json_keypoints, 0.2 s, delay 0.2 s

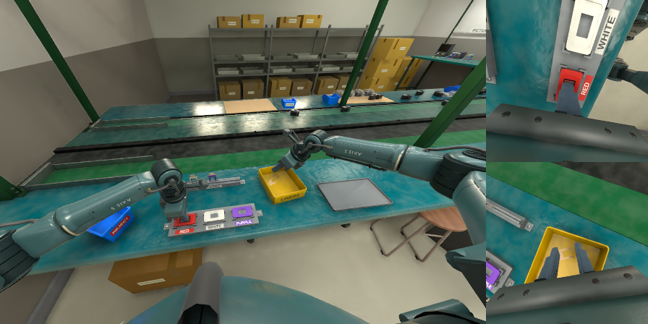R 587 -250 78, 42 35 -84, 62 -78 -1, 30. L 446 127 34, 1 1 -100, -100 2 -1, 0. Base. Head -10 40. Camera 113 -15 533, 75 -14 -64, -18 -98 0
{"right": {"points": [536.5, -291.0, 178.8, 571.5, -229.8, 78.5, 602.9, -269.2, 78.1]}, "left": {"points": [444.3, 125.2, 153.7, 435.6, 126.9, 33.6, 455.6, 126.4, 33.8]}, "base": [0.0, 0.0, 0.000], "head": [-0.181, 0.699]}

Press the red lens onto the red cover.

{"right": {"points": [536.4, -291.1, 178.8, 571.5, -229.9, 78.5, 602.9, -269.4, 78.1]}, "left": {"points": [442.6, 125.4, 147.2, 433.7, 127.2, 27.1, 453.7, 126.7, 27.3]}, "base": [-0.2, -0.2, 0.000]}
